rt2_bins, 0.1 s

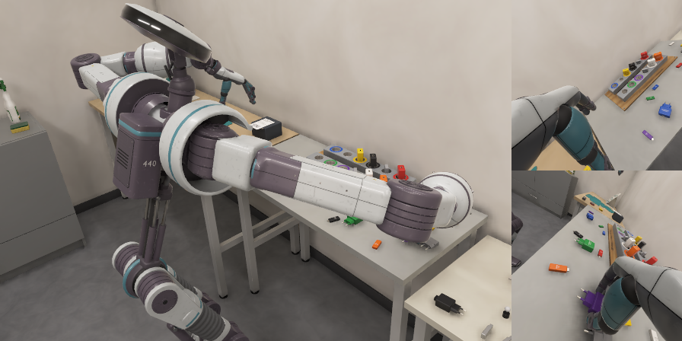R 652 -403 22, 0 -1 -100, 22 98 -1, 26, tips 21 26 153, 22 90 154, 9 55 92. L 535 397 325, 0 0 -100, -97 26 0, 119, tips 22 14 152, 30 -130 154, 6 -130 154. Base. Camera -432 -1093 1008, 49 72 -50, 79 -61 -9

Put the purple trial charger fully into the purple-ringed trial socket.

0 128 128 128 128 128 128 235 129 131 127 129 125 127 128 128 127 128 128 128 128 128 128 0 128 128 128 128 128 128 128 128 128 128 128 128
